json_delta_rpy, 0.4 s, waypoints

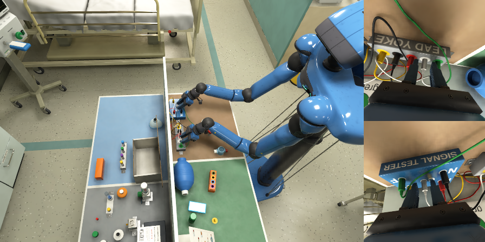R 715 -79 61, 60 22 -77, -34 94 0, 32. L 621 181 61, 61 22 -77, -34 94 0, 32. Base. Camera 502 883 1338, 10 -55 -83, -97 -25 4

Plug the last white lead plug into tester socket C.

{"right": {"position": {"x": -107.3, "y": -46.4, "z": 86.6}, "rotation": {"roll": -1.5, "pitch": -0.1, "yaw": -3.8}}, "left": {"position": {"x": -61.3, "y": -17.8, "z": 71.5}, "rotation": {"roll": -1.8, "pitch": 0.5, "yaw": -4.7}}, "base": {"forward": 0.0, "left": -0.2, "turn_left": 0.0}}
